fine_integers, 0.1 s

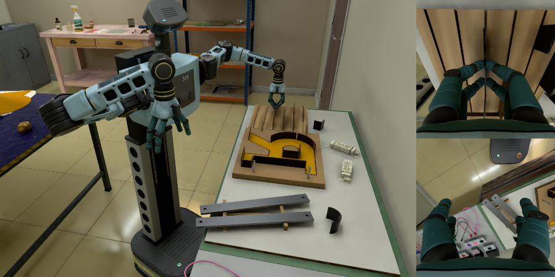R 337 -269 326, 0 0 -100, 0 100 0, 112, tips 19 -66 131, 19 66 131, -19 66 131, -19 -66 131. L 231 634 80, 0 0 -100, 91 42 0, 0, tips 18 6 131, 19 -8 131, -19 -7 131, -19 7 130. Base. Camera 957 -815 794, -56 66 -50, 77 63 -3
33677,-26873,32598,-2,-31393,20,11170,1858,-6587,13115,1857,6571,13121,-1857,6571,13121,-1857,-6572,13121,23134,63381,7957,-16889,-26473,-35,0,1849,573,13074,1857,-772,13065,-1857,-704,13133,-1857,653,13034,0,0,0

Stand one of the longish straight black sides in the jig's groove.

33664,-26890,32597,0,-31398,-1,11170,1858,-6583,13116,1857,6567,13123,-1857,6567,13123,-1857,-6567,13123,23158,63389,11473,-16865,-26483,-20,26,1849,-720,12416,1857,1111,12104,-1857,1285,12064,-1857,-1039,12100,-3,0,1
